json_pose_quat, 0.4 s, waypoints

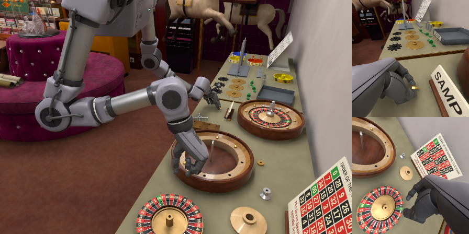R 242 -332 230, -32 -20 -93, 94 4 -33, 10, tips 15 29 124, 22 64 126, 5 44 74, -11 40 66, -27 38 59. L 406 466 13, 48 -13 -87, -8 -99 11, 1, tips 15 -34 124, 21 -56 125, 5 -44 67, -11 -40 59, -27 -38 54. Base. Camera 263 -802 686, -8 85 -51, 99 10 2
{"right": {"position": [0.242, -0.332, 0.230], "rotation": [0.047, -0.669, -0.718, 0.186], "gripper": 0.010, "thumb": [0.015, 0.029, 0.124], "index": [0.022, 0.064, 0.126], "middle": [0.005, 0.044, 0.074], "ring": [-0.011, 0.040, 0.066], "little": [-0.027, 0.038, 0.059]}, "left": {"position": [0.406, 0.466, 0.013], "rotation": [0.063, 0.966, -0.023, 0.249], "gripper": 0.001, "thumb": [0.015, -0.034, 0.124], "index": [0.021, -0.056, 0.125], "middle": [0.005, -0.044, 0.067], "ring": [-0.011, -0.040, 0.059], "little": [-0.027, -0.038, 0.054]}, "base": [0.000, 0.000, 0.000]}

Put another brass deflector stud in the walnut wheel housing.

{"left": {"position": [0.405, 0.467, 0.060], "rotation": [0.047, 0.969, -0.048, 0.239], "gripper": 0.000, "thumb": [0.016, -0.041, 0.122], "index": [0.020, -0.051, 0.124], "middle": [0.005, -0.045, 0.064], "ring": [-0.012, -0.042, 0.056], "little": [-0.027, -0.040, 0.051]}}
